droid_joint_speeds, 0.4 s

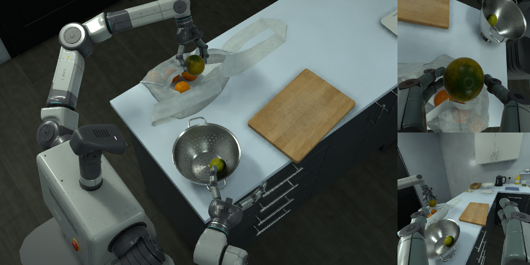R joints 33 41 42 141 -93 81 -81, 423 -267 374, 84 54 -7, 54 -84 -6, 126, tips 0 -75 146, 12 74 147, -12 74 147. L joints -52 133 74 74 141 -91 37, 653 272 183, -16 -55 -82, -97 -8 24, 67, tips 0 44 145, 12 -40 146, -12 -41 146. Torso joints 178. Camera -11 -750 1722, 28 43 -86, 80 -59 -4

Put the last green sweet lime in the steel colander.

[0.00, 0.00, -0.01, 0.00, -0.01, 0.00, 0.00, 0.00, 0.000, 0.000, 0.000, 0.000, 0.000, 0.000, 0.000, 0.000, 0.000, 0.38, -0.24, -0.16, 1.01, -0.12, 0.62, 0.87, 0.59, 0.000, 0.000, 0.000, 0.000, 0.000, 0.000, 0.000, 0.000, 0.000, 0.000]
